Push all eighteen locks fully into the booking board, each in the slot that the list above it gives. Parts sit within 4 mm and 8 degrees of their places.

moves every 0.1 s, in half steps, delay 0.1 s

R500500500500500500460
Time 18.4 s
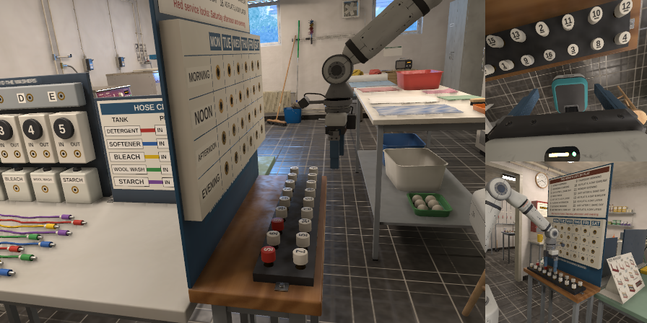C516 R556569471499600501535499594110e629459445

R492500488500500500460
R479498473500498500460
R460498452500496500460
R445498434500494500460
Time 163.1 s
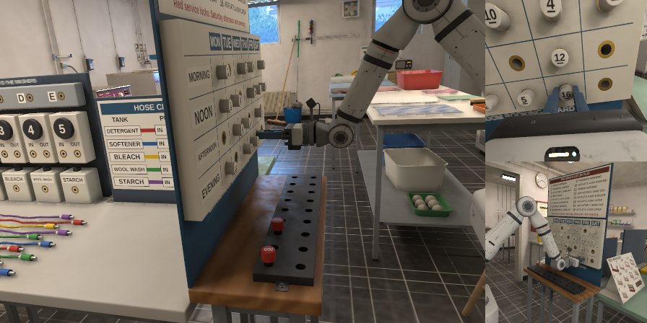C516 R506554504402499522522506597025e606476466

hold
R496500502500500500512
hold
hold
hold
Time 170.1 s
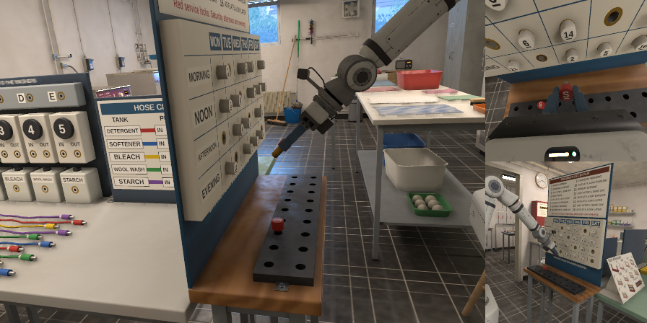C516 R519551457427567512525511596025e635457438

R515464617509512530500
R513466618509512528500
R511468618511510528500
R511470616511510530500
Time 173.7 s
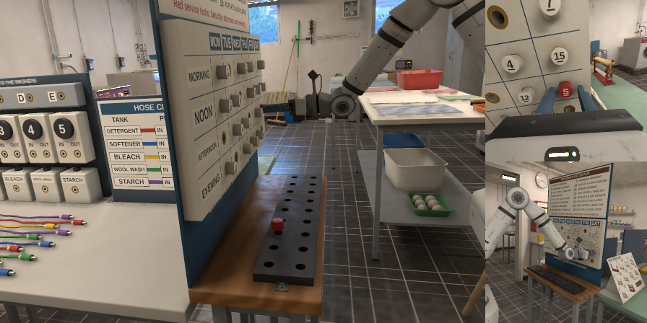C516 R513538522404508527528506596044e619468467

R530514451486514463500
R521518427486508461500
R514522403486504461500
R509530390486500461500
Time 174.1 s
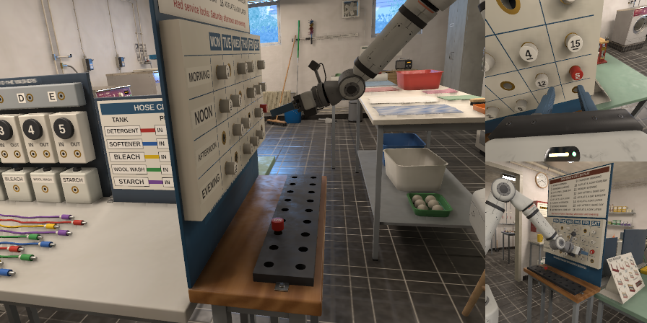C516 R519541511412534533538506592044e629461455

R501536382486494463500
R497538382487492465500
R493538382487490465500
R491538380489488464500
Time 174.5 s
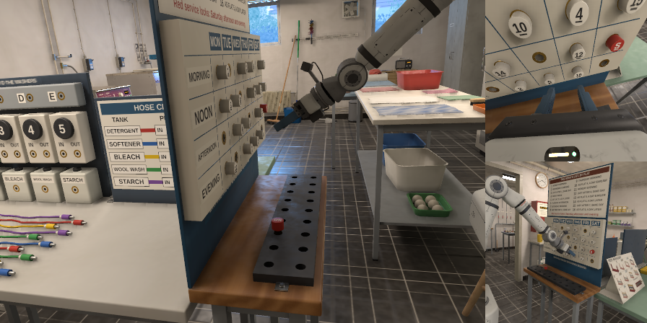C516 R519548487423559526536505593044e634458446

R487540380491488464500
R487544378491488464500
R485548381491488464500
R485548385490488462500
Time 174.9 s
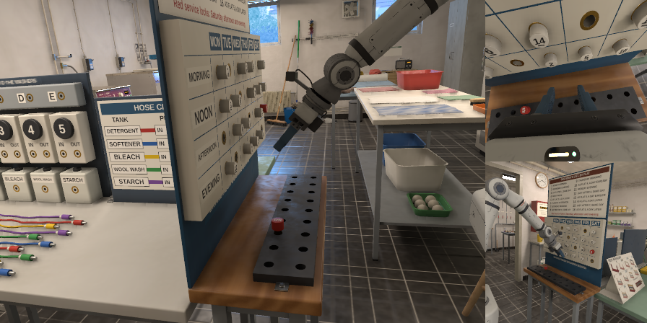C516 R517556463439577516530504595044e630458441

R485550389490488462500
R484552393490488460500
R486552403492490460500
R486552414492494460500
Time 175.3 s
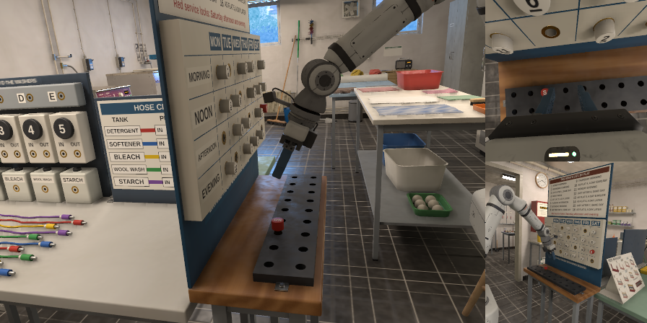C516 R514566441461592507523502597044e618463436

R489552430492498460500
R492552446492500460500
R495544466492502464500
R497534480495502472500
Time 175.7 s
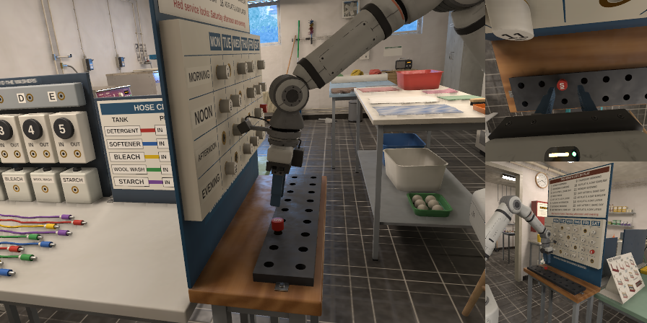C516 R512577428488599502523500597044e601472431

R498520492495502482500
R500512498498502490500
hold
hold
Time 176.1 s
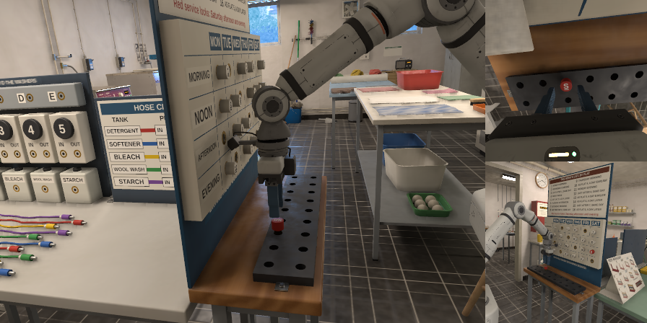C516 R511581426500600500524500597044e593479431

hold
R500524500
R502548500500500500493
R502552500
R500534500
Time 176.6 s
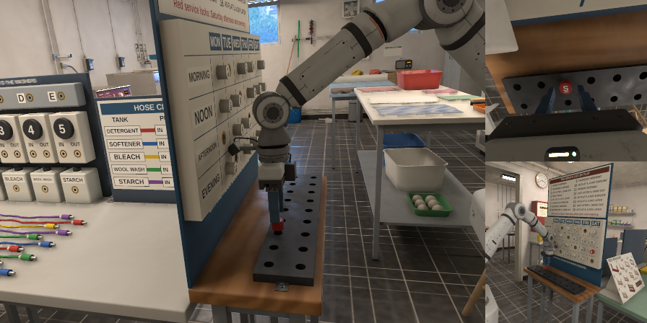C516 R511586426500600500524500597044e591481431

R502516500
R500506500
hold
R500498500500500502463
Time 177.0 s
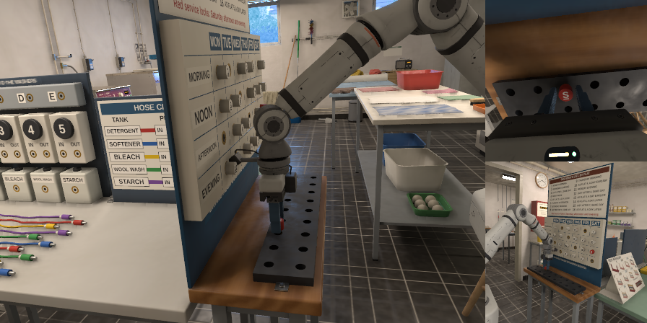C516 R511591426500600500524500597037e590483431

hold
R500500500500500500500
R500500500
R500494500
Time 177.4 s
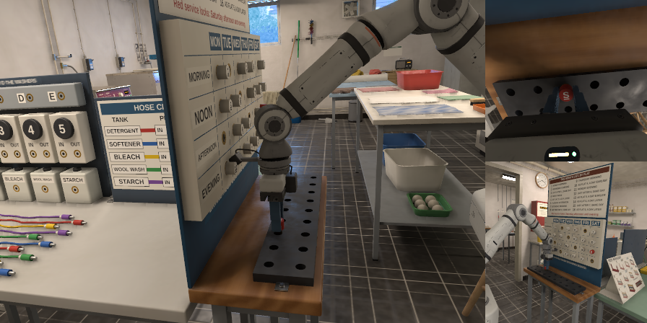C516 R511591426500600500524500597025e590482431

R500470500
R502444500500498502500
R506440506503496516500
R513450513505494530500
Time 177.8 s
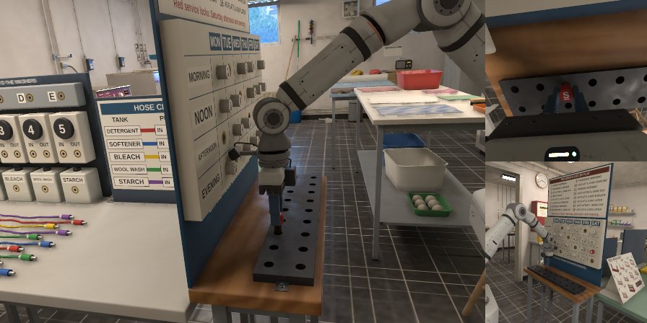C516 R511585426499600500524500597025e592480431

R517454527506494538500
R518454541506496540500
R518458557506498540500
R519460569506500540500
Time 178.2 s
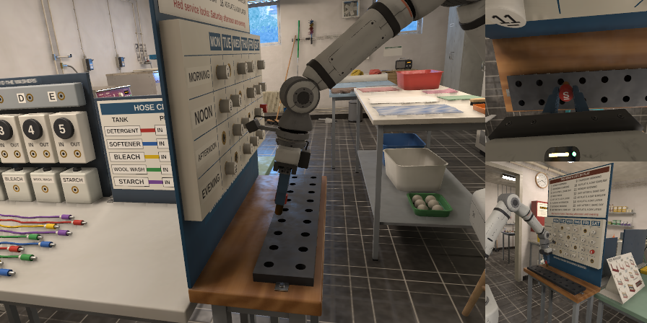C516 R514575431476597503520502598025e607469433

R520460583508504540500
R520460591508506540500
R520462599508508538500
R519464607508508538500
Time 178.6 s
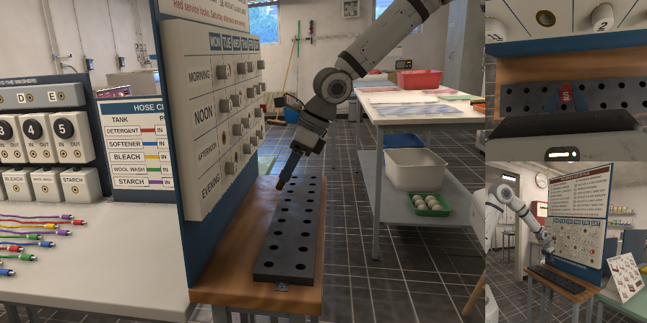C516 R518567447450586508521503598025e622461437

R517466613508510538500
R517468615510510538500
R515470619510510538500
R513472622510510536500
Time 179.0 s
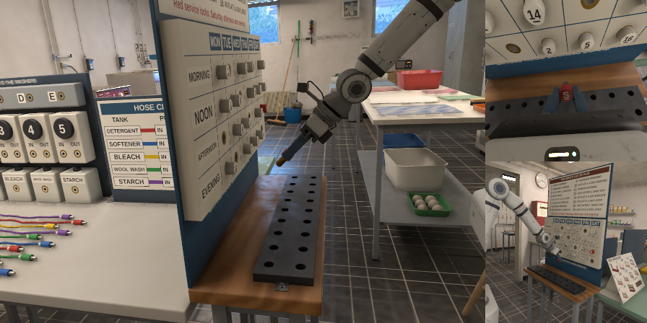C516 R522561469430569516526504597025e630458442

R509476622509512536500
R507478620512510538500
R505482616514508539500
R501484610514504539500
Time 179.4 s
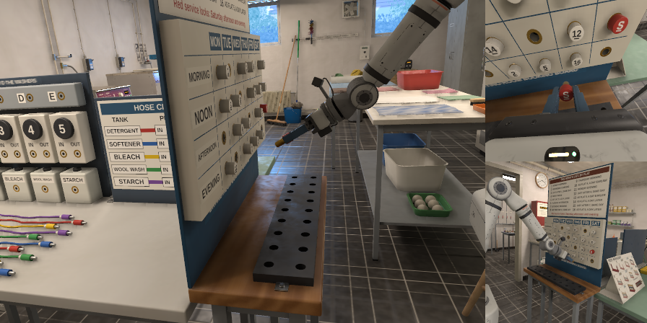C516 R524555493416548525531505595025e630459450

R494488598512502540500
R492492584512498538500
R489498565509496534500
R488500545509494532500
